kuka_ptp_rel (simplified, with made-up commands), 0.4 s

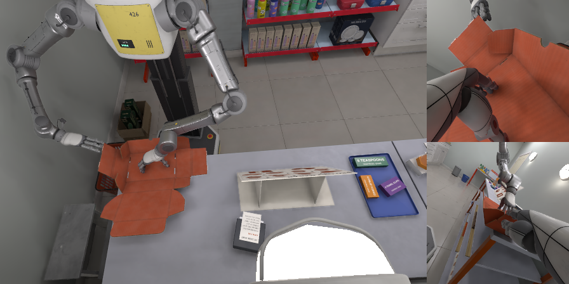R joints 13 65 -45 99 124 -46 -92, 424 -306 864, 4 33 -94, 10 94 33, 39, tips 30 104 101, 28 155 105, 4 165 111, -19 157 105. L joints 31 37 -77 103 31 -35 2, 470 33 816, 10 -1 -99, -24 97 -3, 104, tips 9 10 133, 25 -113 135, 7 -113 135, -11 -113 131. Torso joints 902. Base. Camera 943 476 1886, -51 -13 -85, -13 99 -7

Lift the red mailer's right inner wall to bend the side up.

R: PTP_REL {A1 9.99, A2 -2.43, A3 -8.78, A4 7.13, A5 -10.12, A6 1.33, A7 12.02}
R: GRIP(40.2)
L: PTP_REL {A1 -0.04, A2 0.00, A3 0.02, A4 0.06, A5 -0.08, A6 -0.05, A7 0.03}
L: GRIP(91.4)
